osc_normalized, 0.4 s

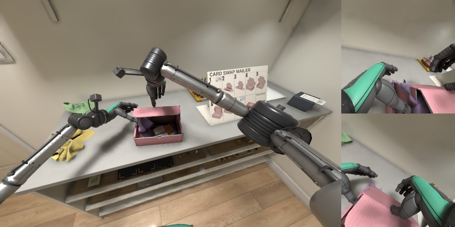R 579 19 198, 2 0 -100, 100 1 2, 39, tips 15 20 124, 21 75 125, 4 75 125, -12 75 122, -28 77 109. L 591 114 121, 14 -85 -51, -99 -16 0, 96, tips 15 12 123, 21 -106 124, 4 -106 125, -13 -107 122, -28 -104 102. Base. Head -6 33. Camera 148 -9 492, 75 -9 -66, -10 -99 1

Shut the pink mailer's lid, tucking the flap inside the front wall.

[-0.198, 0.002, 0.054, 0.005, -0.373, 0.012, 0.20, 0.000, 0.000, 0.000, 0.000, 0.000, 0.000, 0.000, 0.000, 0.000, 0.000, 0.000, 0.000, 0.000, 0.000, 0.000, 0.000, 0.000, 0.000, 0.000, 0.000, 0.000, -1.00, 0.000, 0.000, 0.000, 0.000, 0.000, 0.000, 0.000, 0.000, 0.000, 0.000, 0.000, 0.000, 0.000, 0.000, 0.000, 0.000, 0.000, 0.000, 0.000, 0.000]
